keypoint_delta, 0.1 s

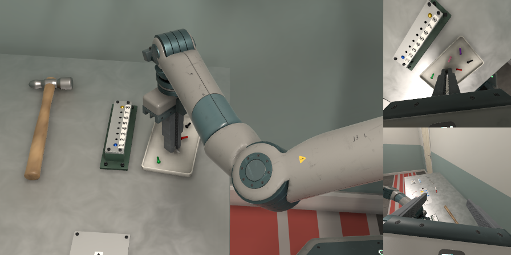R -106 529 1170, -49 43 -76, -82 7 56, 128. L -2 1021 968, 1 100 -2, 70 1 71, 8. Camera 1839, 3 71 71, 100 -4 0

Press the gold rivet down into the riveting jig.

R500500500500500500500500500 L500500500497500498503500504
